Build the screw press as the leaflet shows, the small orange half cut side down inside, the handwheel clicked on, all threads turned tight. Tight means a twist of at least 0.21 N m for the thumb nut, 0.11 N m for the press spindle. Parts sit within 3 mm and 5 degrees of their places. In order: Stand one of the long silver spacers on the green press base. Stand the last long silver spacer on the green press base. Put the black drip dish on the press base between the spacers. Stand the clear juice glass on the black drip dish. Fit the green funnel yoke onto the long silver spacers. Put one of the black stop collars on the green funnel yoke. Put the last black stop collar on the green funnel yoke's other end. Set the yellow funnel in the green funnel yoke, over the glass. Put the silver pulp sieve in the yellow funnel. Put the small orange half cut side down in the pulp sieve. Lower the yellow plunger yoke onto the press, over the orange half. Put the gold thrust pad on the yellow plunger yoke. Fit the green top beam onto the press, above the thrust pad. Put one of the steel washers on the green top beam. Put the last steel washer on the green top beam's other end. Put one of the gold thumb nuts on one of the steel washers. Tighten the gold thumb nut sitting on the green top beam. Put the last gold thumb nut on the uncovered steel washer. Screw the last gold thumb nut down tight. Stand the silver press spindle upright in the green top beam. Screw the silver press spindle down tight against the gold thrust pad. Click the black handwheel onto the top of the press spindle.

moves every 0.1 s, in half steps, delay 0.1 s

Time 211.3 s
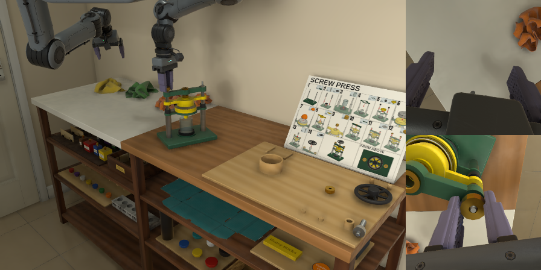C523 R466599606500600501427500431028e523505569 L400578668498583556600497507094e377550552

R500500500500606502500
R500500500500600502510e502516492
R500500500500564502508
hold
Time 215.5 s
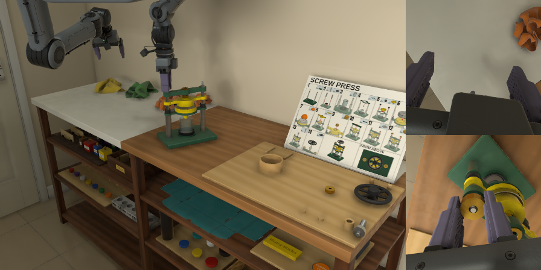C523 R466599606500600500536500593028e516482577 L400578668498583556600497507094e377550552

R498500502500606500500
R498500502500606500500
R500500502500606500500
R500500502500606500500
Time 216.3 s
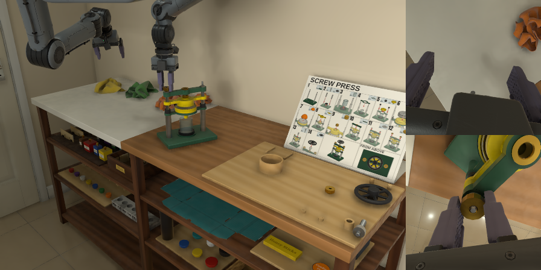C523 R466600606500600500591500459028e522498572 L400578668498583556600497507094e377550552

R500500502500606502500
R500500502500606502500
R500500502500606500500e503524488
R500500502500606500500e502508496
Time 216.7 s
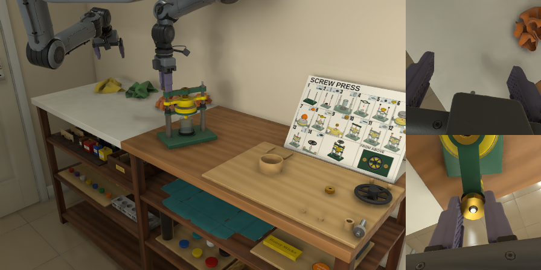C523 R466600606500600500533500406028e523505569 L400578668498583556600497507094e377550552

R500500500500606500500e502502498
R500500500500608500500e500500500
R500500500500608500500e502502498
R500500500500606502500e502502498
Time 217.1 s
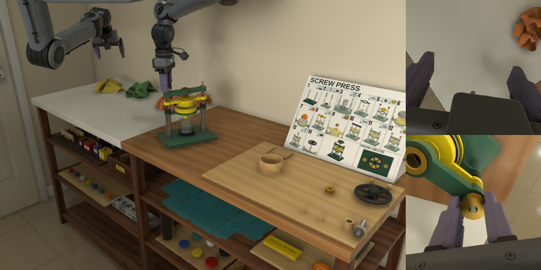C523 R466600606500600500454500411028e523505569 L400578668498583556600498507094e377550552

R500500500500606502500e502498500
R500500500500606502500e502504498
R500500500500600502500e500498502
R500500500500564502500
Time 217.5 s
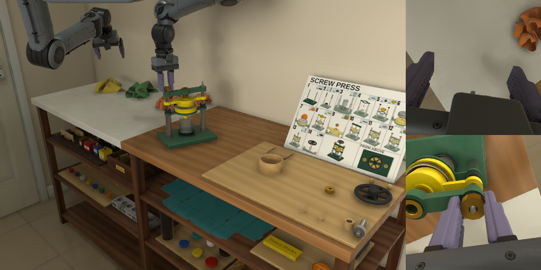C523 R466600606500600501405500469028e523505569 L400578668498583556600497507094e377550552

R500500500500524500500
hold
hold
R500500500498502500510
hold
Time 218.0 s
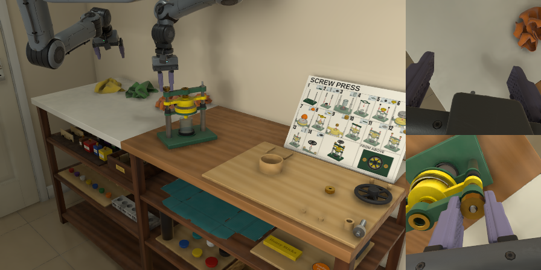C523 R466600606500600501402500478029e523505569 L400578668498583556600497507094e377550552

R500502500500502500500
hold
hold
hold
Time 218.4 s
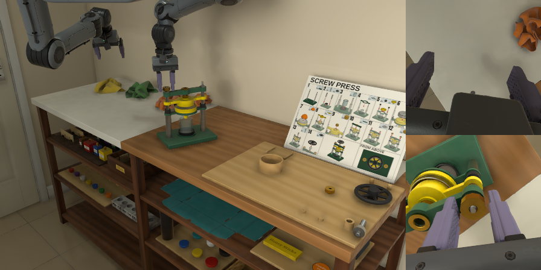C523 R466600606500600500402500479039e523505569 L400578668498583556600497507094e377550552

hold
hold
R500480500e505476510
R502462498e511456517
R521458487500494500500e529448512
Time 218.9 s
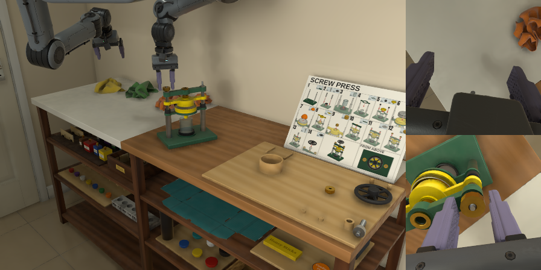C523 R466596606500600501402500479039e524500571 L400578668498583556600497507094e377550552

R540468468500486500500e552456499
R563484450500478500500e573474482
R578500436498474500507
R586510431498470500500
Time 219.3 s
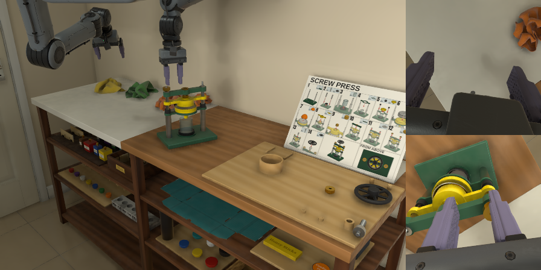C523 R478592596500600501406500465039e540494567 L400578668498583556600497507094e377550552

R586516433500468500500
R584520433500468500500
R584522433498468500500e575490444
R584524433498466500500e569488442
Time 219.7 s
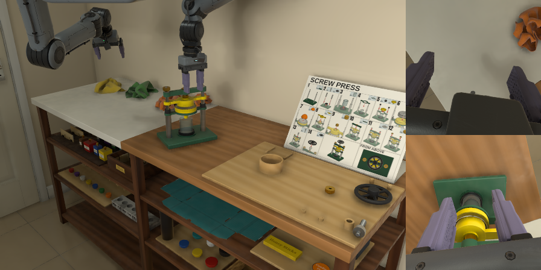C523 R497596581500600500418500443046e558493555 L400578668498583556600497507094e377550552

R584524435500466500500e568490434
R584526433500466500500e564492428
R584526433500464500500e558490425
R582528435500464500500e554488423
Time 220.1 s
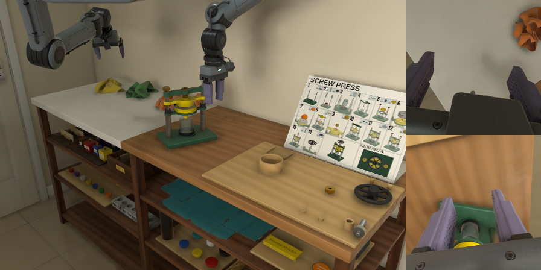C523 R516601566500600500436500423046e572490540 L400578668498583556600497507094e377550552

R582528435500464500500e547490421
R582530433500462500500
R582532433500462500500e540498404
R584534433500462500500
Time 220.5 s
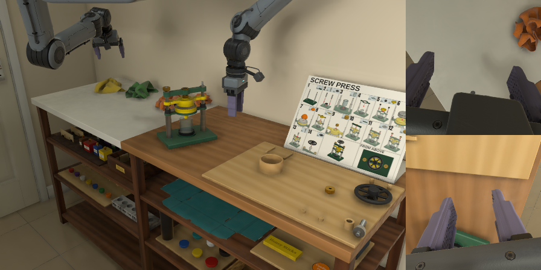C523 R534608551499600500460500408046e582489521 L400578668498583556600497507094e377550552

R582536435500462500500
R578540436500462500500e517500421
R578546436500464500500
R578548436502464500500
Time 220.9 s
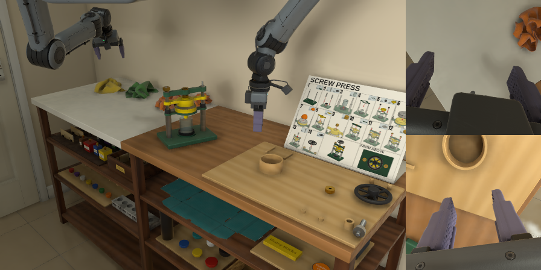C523 R552617537499600499487499401046e586489504 L400578668498583556600497507094e377550552

R578546440502464500500e503502452
R580544438500464500500
R580542436500464500500
R580542438502466498500e499506474
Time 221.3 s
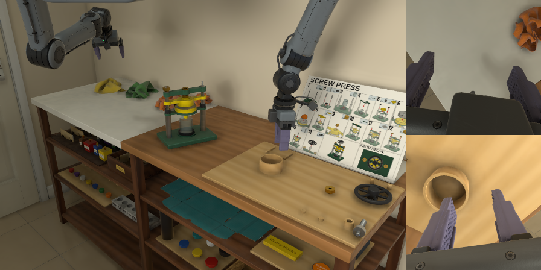C523 R569627523499600499515500401046e586489496 L400578668498583556600497507094e377550552

R580542438500468498500e497512480
R580542436500468500500e495520484
R580542440502470500500e493524490
R576540440500472500500
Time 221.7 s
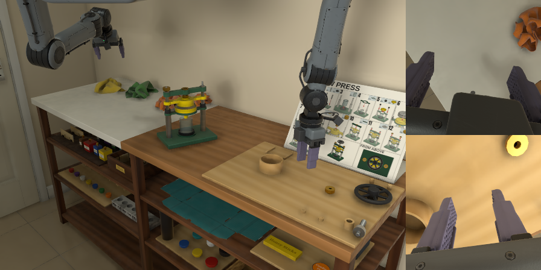C523 R587637510500600500538500407046e585493492 L400578668498583556600497507094e377550552

R569536448500476500500
R552530461500482500500
R534520472500488498500
R517510489
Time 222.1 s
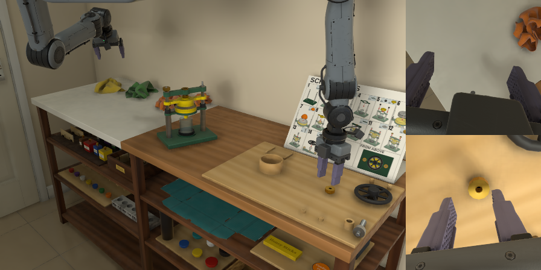C523 R599643501500600500551500414046e583499493 L400578668498583556600498507094e377550552

hold
hold
hold
R500512500
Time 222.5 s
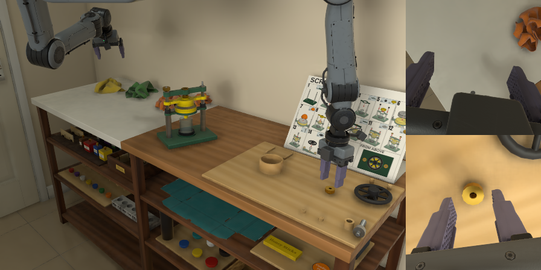C523 R599644500500600500551500414046e583500493 L400578668498583556600497507094e377550552

R500522500
R496528500
R498528500
R500526500
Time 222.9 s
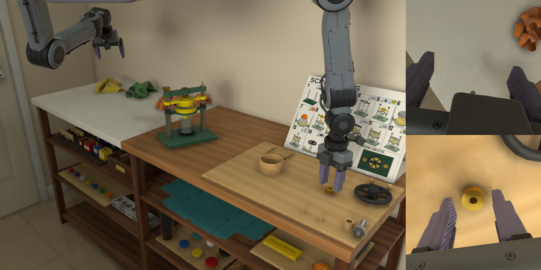C523 R599649500500600500551500414046e580506495 L400578668498583556600498507094e377550552

R500520500
R500512500
hold
hold
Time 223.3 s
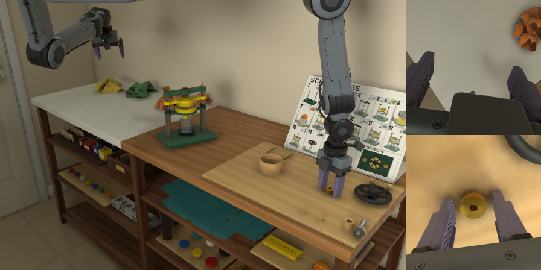C523 R599652500500600500551500414046e579509496 L400578668498583556600498507094e377550552

R500500500500500500460
R500500500500500500460
R500500500500500500460
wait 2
R500500500500500500463
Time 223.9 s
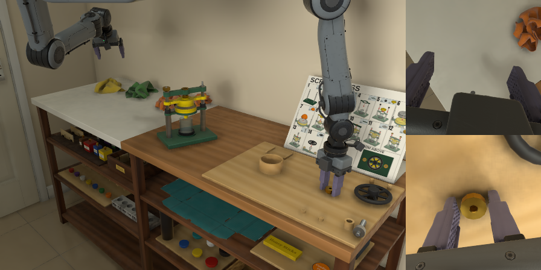C523 R599652500500600500551500414029e579509496 L400578668498583556600497507094e377550552

hold
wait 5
R500488500
R498476502
R491466516500494500500
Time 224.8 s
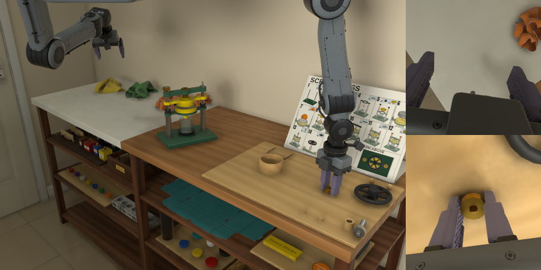C523 R599651500500600500551500414028e580506495 L400578668498583556600498507094e377550552

R474464535500488502500
R459460558500482500500
R446456573500478500500
R439454581500474502500
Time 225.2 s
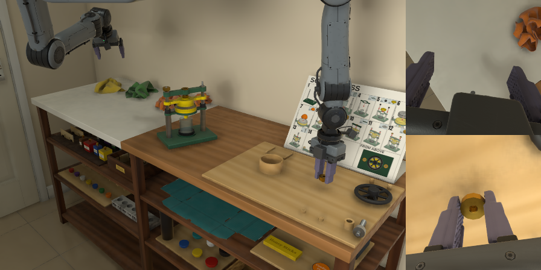C523 R592642510501600500560500420028e584497496 L400578668498583556600497507094e377550552

R439456583500472502500
R439456583500472500500
R437456583500470500500
R437456581500470500500
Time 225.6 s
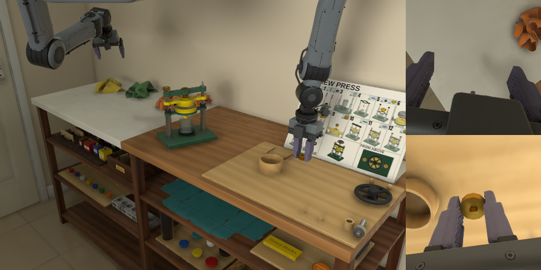C523 R579632528500600500576500434028e585492499 L400578668498583556600498507094e377550552

R439454581500470500500
R439454581498468500500e497490546
R437452581498468500500e495492554
R437452581500468500500e493492554
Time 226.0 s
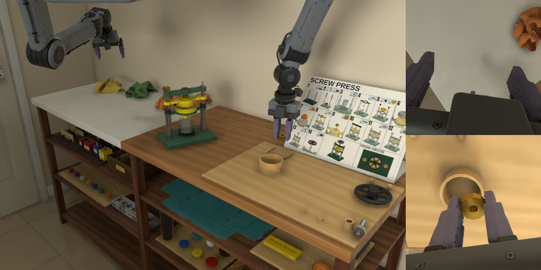C523 R565622546500600500589500455028e585490509 L400578668498583556600498507094e377550552

R438450577500468502500
R438450577500468502500
R437450579500466500500
R435450578500466500500
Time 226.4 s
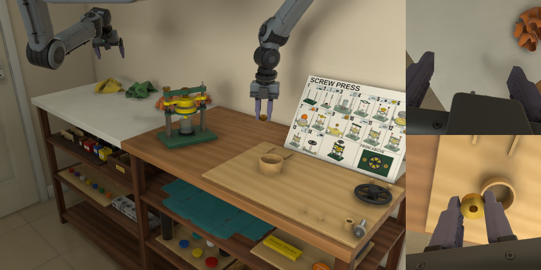C523 R551611563500600500598500478028e582489521 L400578668498583556600498507094e377550552

R436448576500468500500
R438450577500468500500
R436452576498468500500e461482580
R433454580500468500500e455480582
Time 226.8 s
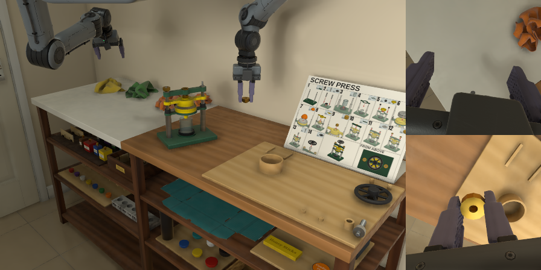C523 R537600580500600500600500503028e575486537 L400578668498583556600498507094e377550552

R433456580500470500500
R433464578500470500500
R431470582500470500500
R429480584500472500500
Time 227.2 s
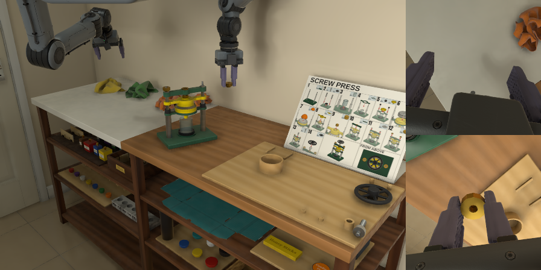C523 R522591597500600500596500527028e563483553 L400578668498583556600498507094e377550552

R427488586500474500500
R431500580500476500500
R438510575502478500500
R453516555502484500500
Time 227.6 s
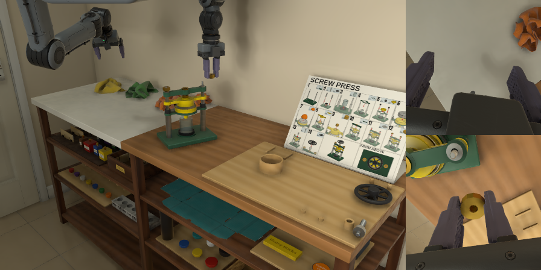C523 R506589615500600499589500545028e544484567 L400578668498583556600498507094e377550552

R470514534502490500500
R487508515
R498502506500498500500
hold
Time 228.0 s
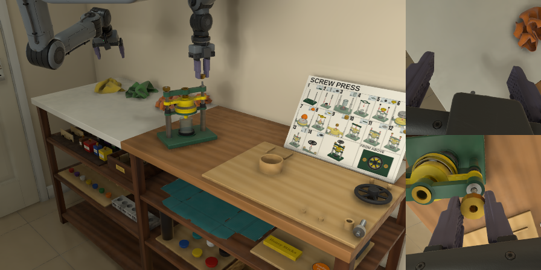C523 R501592622500600500586500551028e538486570 L400578668498583556600498507094e377550552

hold
R500510498
R502520500502500500500
R500520500
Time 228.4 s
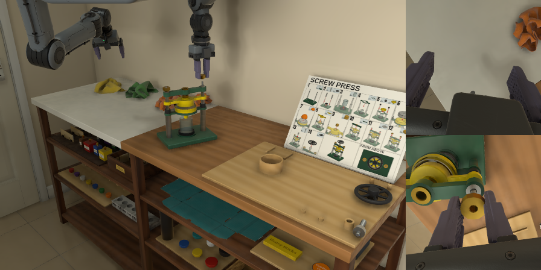C523 R501593622500600500586500551028e538487570 L400578668498583556600497507094e377550552

R500516500
R500518500
R500520500
R500512500
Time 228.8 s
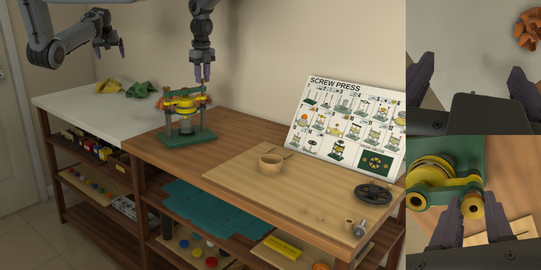C523 R501597622500600501586500551028e536490570 L400578668498583556600497507094e377550552

hold
R500502500
hold
R500502500500508500500
R500502500500544500500
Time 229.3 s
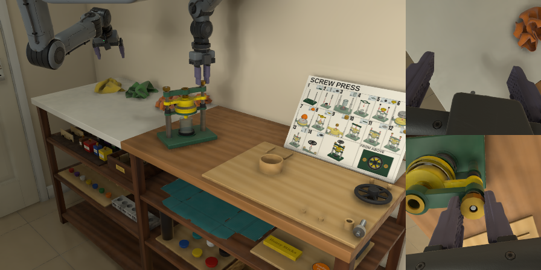C523 R501598622500600501587500549028e536490570 L400578668498583556600497507094e377550552

R500502500500582500500
R500502500500600502500
R500502500500604502500
R500502500500604500500e500522492
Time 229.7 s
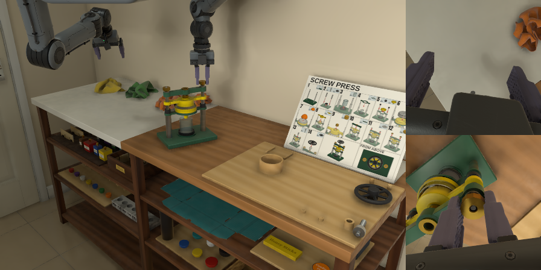C523 R501598622500600501599500483028e537495568 L400578668498583556600497507094e377550552

R500502500500604502500
R500502500500604502500
R500502500500604500500
R500502500500604502500
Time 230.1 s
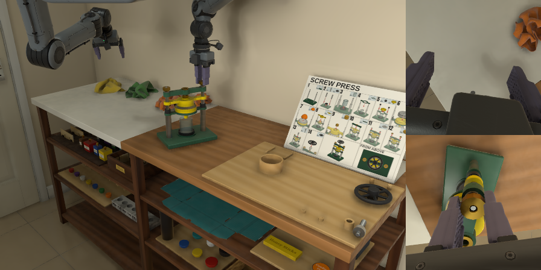C523 R501598622500600501558500418028e538500566 L400578668498583556600497507094e377550552

R500502500500604502500
R502502500500604500500
R502502500500604500500
R502502500500604502500
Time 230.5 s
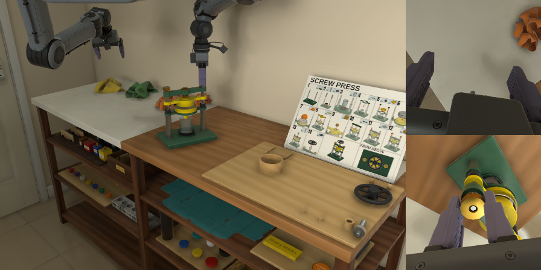C523 R501598622500600501482501402028e537505563 L400578668498583556600498507094e377550552

R500502500500602502500
R500502500500602500500e494516494
R502502498498604500500e496506498
R502502498500604502500e500504500
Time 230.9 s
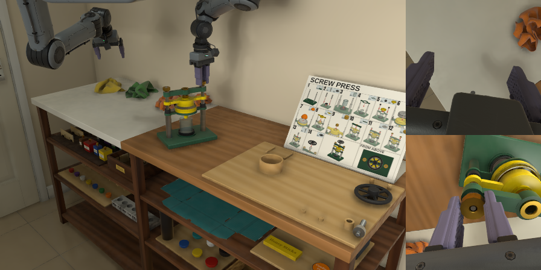C523 R501598622500600501418500443028e537509562 L400578668498583556600497507094e377550552

R500502498500604502500e500502500
R500502498500602502500
R500502498498602502500e498502500
R500502498498602502500e500498502
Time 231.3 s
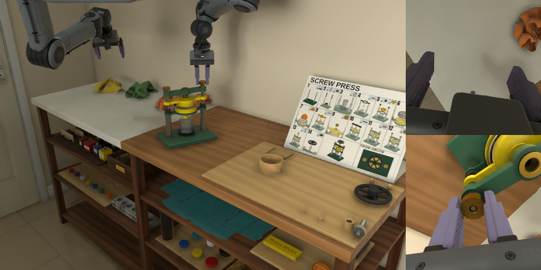C523 R501598622500600501402500518028e536509562 L400578668498583556600497507094e377550552

R500504498500596502510
R500504498500560502508
R500504498500520500500
hold
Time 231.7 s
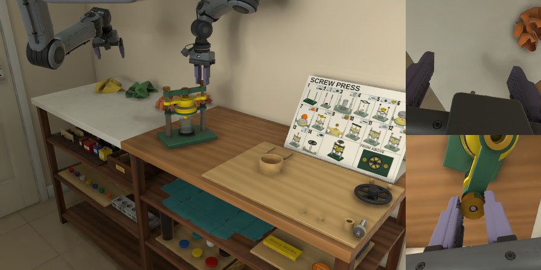C523 R501598622500600501420500560028e536510561 L400578668498583556600497507094e377550552

hold
hold
R500500500500492500500
R500498502500454500500
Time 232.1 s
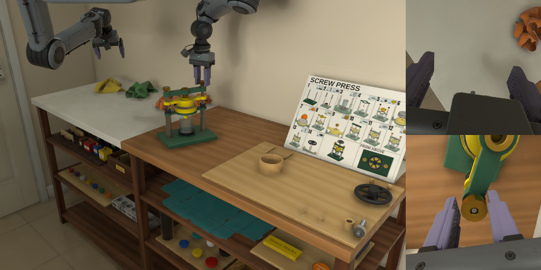C523 R501599622500600501418500558036e536511561 L400578668498583556600497507094e377550552

R500498502500412500500
R500500500500394500500
R500500500500392500500
R500500500500392500500e505472512
